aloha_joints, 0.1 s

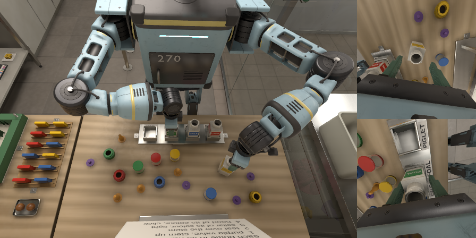R joints 94 21 -103 121 -101 80 12, 298 -42 97, 1 0 -100, -100 0 -1, 63. L joints 111 38 -110 98 97 -77 -58, 469 198 166, 0 1 -100, 90 -43 0, 72. Torso joints 513. Base. Camera 678 -50 863, -48 5 -88, 2 100 4
[1.930, 0.662, -1.921, 1.717, 1.700, -1.339, -1.004, 0.65, 1.642, 0.368, -1.789, 2.115, -1.771, 1.399, 0.207, 0.57, 0.513, 0.000, 0.000, 0.000]

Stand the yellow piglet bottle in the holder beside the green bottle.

[1.913, 0.660, -1.925, 1.715, 1.686, -1.326, -1.002, 0.65, 1.656, 0.370, -1.774, 2.123, -1.750, 1.410, 0.208, 0.57, 0.513, 0.000, 0.000, 0.000]
